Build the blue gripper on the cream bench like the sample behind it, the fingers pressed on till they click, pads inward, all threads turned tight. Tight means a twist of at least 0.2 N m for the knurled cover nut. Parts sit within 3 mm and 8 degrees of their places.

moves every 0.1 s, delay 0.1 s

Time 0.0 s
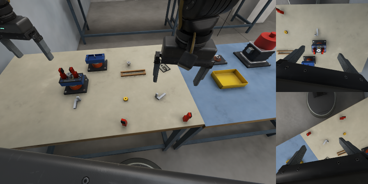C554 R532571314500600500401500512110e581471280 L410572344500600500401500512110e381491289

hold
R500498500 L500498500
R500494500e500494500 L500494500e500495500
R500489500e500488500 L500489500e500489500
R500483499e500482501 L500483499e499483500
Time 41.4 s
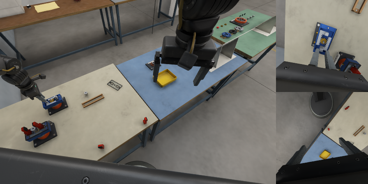C554 R532571314500600500401500512110e581471280 L355662357500600501566501425020e365561304

L519499509500461499500
L515503508500467499500
L511502505500475500500
L506501503500487500500
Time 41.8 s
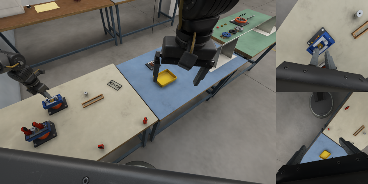C554 R532571313500600500401500512110e581471280 L362661360500600501594500465020e366562305

L502500500
L500500499500499500500
hold
hold
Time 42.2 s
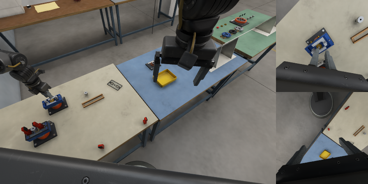C554 R532571314500600500401500512110e581471280 L363662360500600501596500473020e367563306

hold
B500500496
B500500485
L501499500 B500500469
L503499502 B500500454
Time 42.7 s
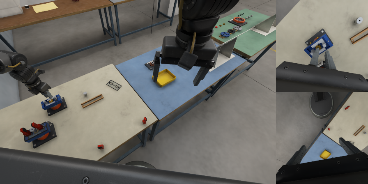C554 R532571314500600500401500512110e583471279 L363662360500600501596500473020e368563308

R504500500 B500500442
B500500435
L502499500500501500500 B500500431
B500500431
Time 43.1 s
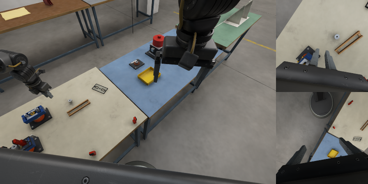C554 R532571313500600500401500512110e583471277 L363662361500600501596500473020e369563310

B500500436
B500500444
B500500455
L499500499 B500500470
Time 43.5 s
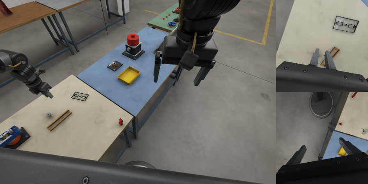C554 R532571313500600500401500512110e581471280 L363661361500600501596500472020e367563306

R499500500 B500500487
R497500500 L497500498500499500500
hold
hold
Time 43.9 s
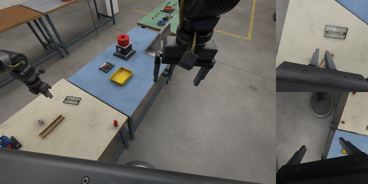C554 R532571314499600500401499512110e581471280 L363661360500600501596500473020e366563306

R501500500
hold
hold
hold
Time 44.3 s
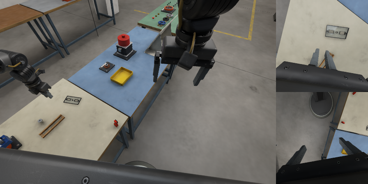C554 R532571314500600500401500512110e581471280 L363661360500600501596500473020e366563306

hold
hold
hold
L505503503500490500540
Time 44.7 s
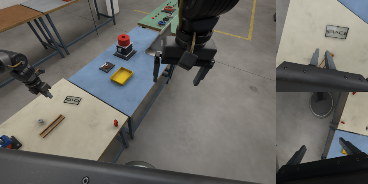C554 R532571314500600500401500512110e582471280 L363661360500600501596500473020e367563306

L510506506500479500540
L514509508500469500540
L515510510500464500540
L517512511500461500500
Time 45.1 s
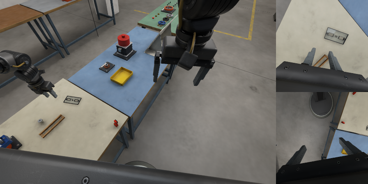C554 R532571314500600500401500512110e581471280 L366664363500600501600500498050e369565308

L517512511500461500500
L517511510500461500500
L518511510500461500500
L518512510500461500500
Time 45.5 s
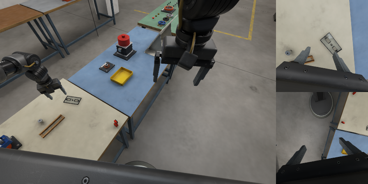C554 R532571314500600500401500512110e581471280 L374669367500600500582500558076e376573313

L517513511500461500500
L517516511500461500500
L517520510500463500500
L513524507500472500500
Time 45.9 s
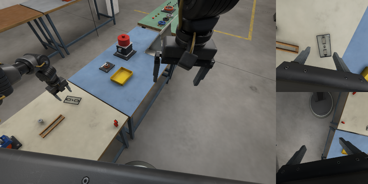C554 R532571314500600500401500512110e581471280 L380674371500600500545500589076e382578317

L507525504500483500500
L503521502500492500500
L501514501
L500510500
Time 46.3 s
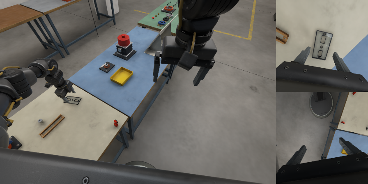C554 R532571314500600500401500512110e581471280 L384684374500600500517500598076e391585321

L500507500
L500504500
L500502500
L500501500
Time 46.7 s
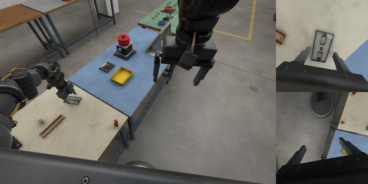C554 R532571314500600500401500512110e581471280 L384687374500600500517500599076e394587322

hold
hold
L498504499
L495507497
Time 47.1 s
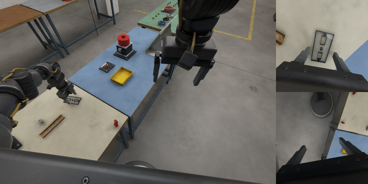C554 R532571314500600500401500512110e581471280 L384687374500600500517500598076e394587322

L496509498
L498508499
hold
hold
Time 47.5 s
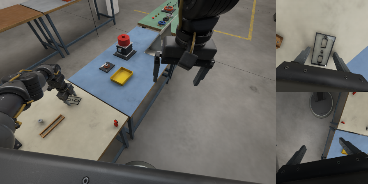C554 R532571314500600500401500512110e581471280 L383691373500600500517500598076e398590323

L500500500
L500500500500499500460
L500500500500500500460
L500500500500500500460
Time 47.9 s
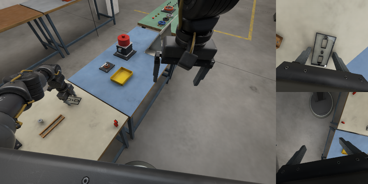C554 R532571314500600500401500512110e581471280 L383691373500600500517500599064e398590323

L500500500500500500460
L500500500500500500490
L500500500500500500490
L500500500500500500490
hold
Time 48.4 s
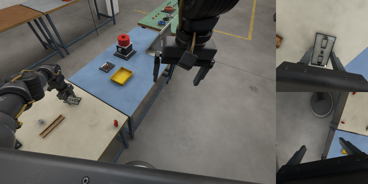C554 R532571314500600500401500512110e581471280 L382691373500600500517500599057e399590323

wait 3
L499487497500499500500
L496475494500497500500
L486469484501493500500
L478472472500489499500e448479468
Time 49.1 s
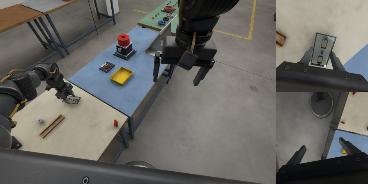C554 R532571314500600500401500512110e581471280 L381685371500600500514500599057e385585317

L469477462500485499500
L466481458500483499500
L464484455500482500500
L464484455499482500500
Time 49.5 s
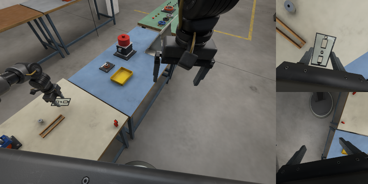C554 R532571314500600500401500512110e581471280 L369676356500600501493499600057e366578300

L464484455499481499500
L464484455500481499500
L464484455500482500500
L464484455500482500500
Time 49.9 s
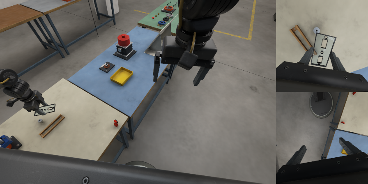C554 R532571314500600500401500512110e581471280 L354670338500600500467500594057e354570282

L464485456500482500500
L464485456500482500500
L464484456500482500500
L465484456500482499500
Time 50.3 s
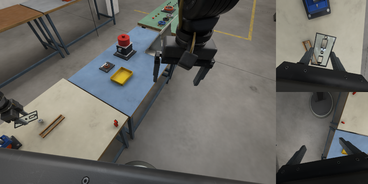C554 R532571314500600500401500512110e581471280 L341664322500600500446499584057e349561271

L464484455500482499500
L464484455500482500500
L465487456499482500500
L468493461500484500500
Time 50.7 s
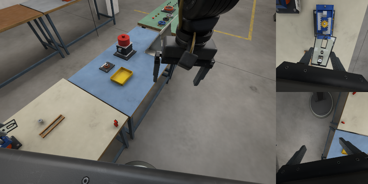C554 R532571314500600500401500512110e581471280 L326658304500600500426500568057e346550259

L475504470500487500500
L484515480500492500500
L493517491
L497513497500499501500
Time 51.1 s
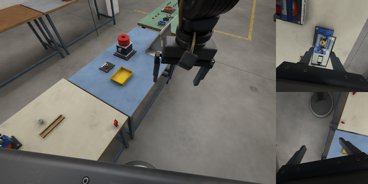C554 R532571314500600500401500512110e581471280 L316659291501600500415500553057e345546255

L500509500
L501507500
L501504500
L501503499
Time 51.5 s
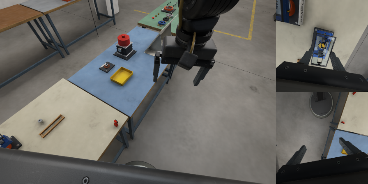C554 R532571314500600500401500512110e581471280 L315663290500600500414500552057e346549257

L500502500
hold
hold
hold
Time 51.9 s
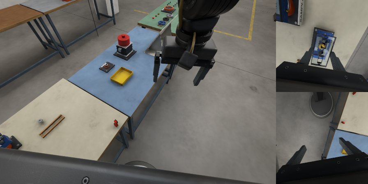C554 R532571314500600500401500512110e581471280 L315665290500600500415500552057e346550257

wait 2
L500500497
L500502495500501500500
L500504496
L500506498500501500500
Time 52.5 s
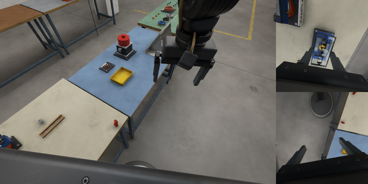C554 R532571314500600500401500512110e581471280 L315665289500600500415500553057e346550257

L500507499
L501508500
L500509500
L500510499
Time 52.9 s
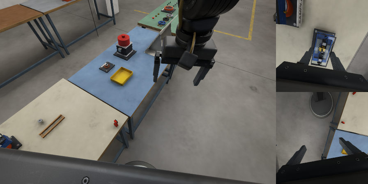C554 R532571314500600500401500512110e581471280 L315669289500600500415500553057e346552258

L500509499
L501508500
hold
L500501500
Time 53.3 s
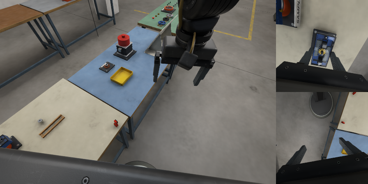C554 R532571314500600500401500512110e581471280 L315672288500600500415500553057e346554259

hold
hold
L500501500500500500510
L500501500500500500509
hold
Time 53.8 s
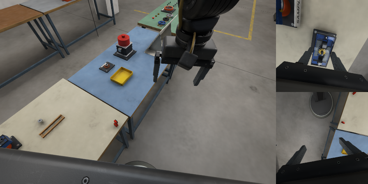C554 R532571314500600500401500512110e581471280 L315672288500600500415500553067e346554260

hold
hold
hold
L501487501
L502475503500498500476
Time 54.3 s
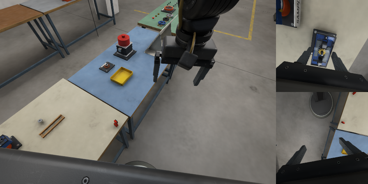C554 R532571314500600500401500512110e581471280 L315671289500600500415500553066e346553259

L508471511500490500500
L517477520500480500500
L525489532500471500500
L529500539500465500500
